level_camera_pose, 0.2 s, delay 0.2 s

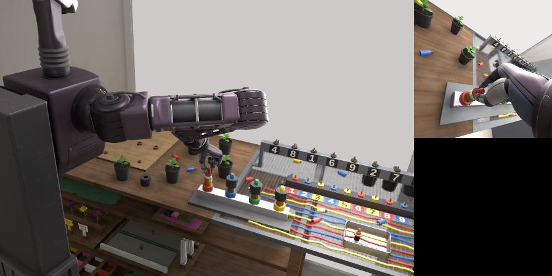R 36 650 1053, 0 100 0, 80 0 60, 3, tips 13 28 104, 13 50 105, 6 38 54, -9 35 48, -18 35 44. Base. Camera 773, 2 45 89, 100 -5 0
R509662513500600500580500560003t500500500i500500500m500500500r500500500l500500500 B500500500

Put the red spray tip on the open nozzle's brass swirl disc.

R509663513500600500580500560013t500492500i500508500m500500501r500500501l500499501
